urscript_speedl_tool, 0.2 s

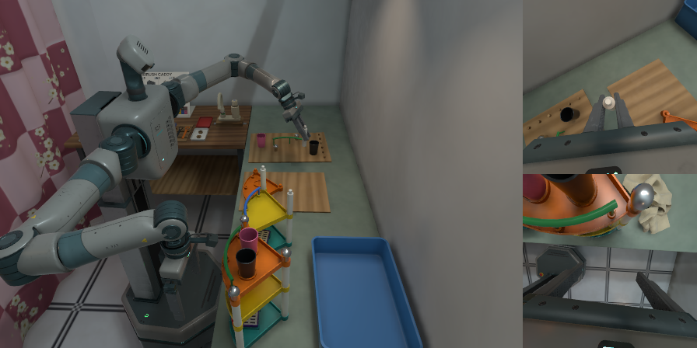R -211 774 546, 0 100 0, -14 0 -99, 128. L 201 822 1443, 48 85 -22, -42 1 -91, 21. Base. Camera 1031, -1 59 81, 100 2 0

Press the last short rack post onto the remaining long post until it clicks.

speedl(in_tool([0.000, 0.000, 0.000, 0.00, 0.00, 0.00]), a=5) # right
rq_move(0) # right
speedl(in_tool([0.036, 0.241, -0.028, -0.16, 0.03, 0.24]), a=5) # left
rq_move(255) # left
set_base([0.000, 0.000, 0.00])
